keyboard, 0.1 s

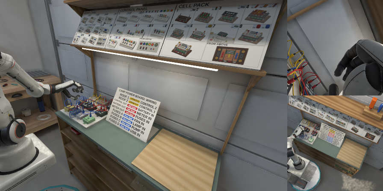R -482 455 971, 67 69 29, 29 -59 75, 9, tips 24 45 154, 25 89 157, 9 61 105, -14 57 94, -30 55 84. Base. Camera 662, 3 40 91, 100 -6 0

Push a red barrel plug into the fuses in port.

> a10 r6 s6 k3 l2
